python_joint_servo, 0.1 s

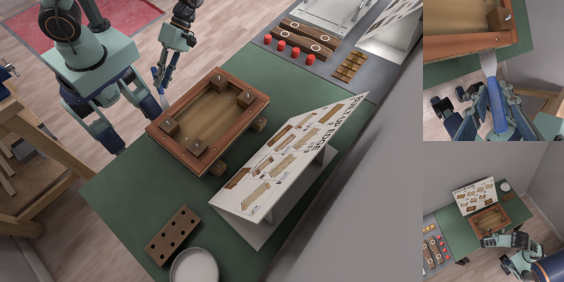R joints -56 27 -8 124 -27 65 67, 293 108 114, 2 -68 -73, 0 -73 68, 25. Torso joints 389. Base. Camera 821 -193 706, -35 34 -87, 76 65 -5
arm.servo_j([-0.973, 0.476, -0.131, 2.160, -0.475, 1.140, 1.173])
arm.gripper.move(0.025)
torso.move(0.389)
base.move(0.000, 0.000, 0.000)

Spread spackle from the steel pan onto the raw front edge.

arm.servo_j([-1.001, 0.506, -0.112, 2.098, -0.454, 1.176, 1.189])
arm.gripper.move(0.000)
